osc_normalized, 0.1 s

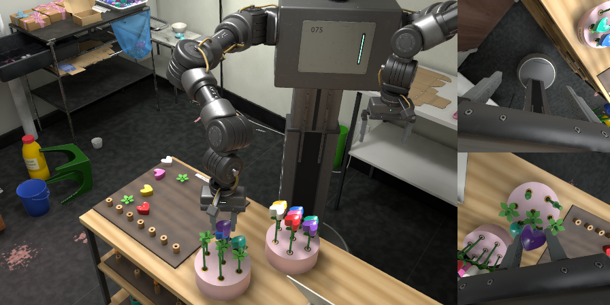R 623 -303 197, -1 0 -100, 3 -100 0, 39. L 365 131 320, 0 0 -100, 0 -100 0, 110. Camera 1430 -232 1043, -80 -6 -60, -7 100 0

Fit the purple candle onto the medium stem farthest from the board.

[0.072, 0.072, -0.016, -0.017, 0.005, 0.054, 0.38, 0.000, 0.000, 0.000, 0.000, 0.000, 0.000, -1.00]
